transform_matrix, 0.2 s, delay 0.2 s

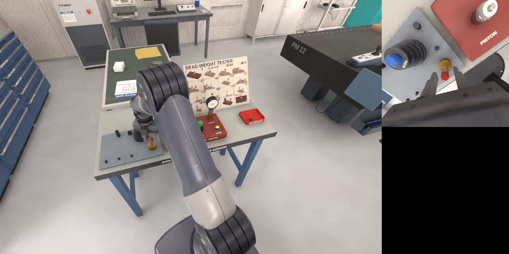R 582 42 889, 1 1 -100, -57 -82 -1, 40. Camera 12 116 1552, 60 -32 -73, -47 -88 0
matrix: 0.818 -0.575 0.010 0.582 -0.575 -0.818 0.006 0.042 0.005 -0.011 -1.000 0.889; gripper: 0.040

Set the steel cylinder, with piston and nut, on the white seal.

matrix: 0.818 -0.575 0.008 0.582 -0.575 -0.818 0.006 0.042 0.003 -0.009 -1.000 0.856
